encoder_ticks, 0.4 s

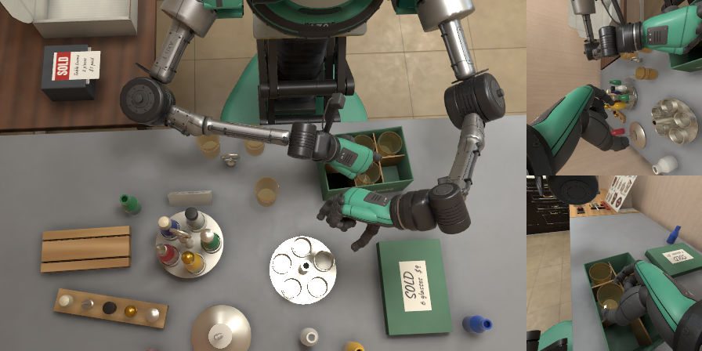R joints 79 36 -79 115 85 -49 29, 379 98 91, -44 32 -84, 59 81 1, 35, tips 15 12 125, 15 79 125, 6 45 63, -10 42 56, -22 42 51. L joints 86 18 -42 71 99 -92 -99, 596 1 253, 41 -42 -81, 71 71 -1, 46, tips 15 -5 125, 15 -89 126, 6 -43 74, -10 -40 66, -22 -39 59. Torso joints 172. Base. Camera 758 -156 1182, -28 2 -96, 4 100 1
2948,2455,1152,3352,3017,1496,2375,35,15,12,125,15,79,125,6,45,63,-10,42,56,-22,42,51,3022,2258,1574,2855,3170,1004,926,46,15,-5,125,15,-89,126,6,-43,74,-10,-40,66,-22,-39,59,172,0,0,2048

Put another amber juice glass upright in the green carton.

2948,2455,1152,3352,3017,1496,2375,37,15,11,125,15,80,125,6,45,63,-11,43,56,-21,41,51,3022,2258,1574,2854,3170,1004,926,46,15,-5,125,15,-89,126,6,-44,74,-10,-40,66,-21,-40,58,172,0,0,2048
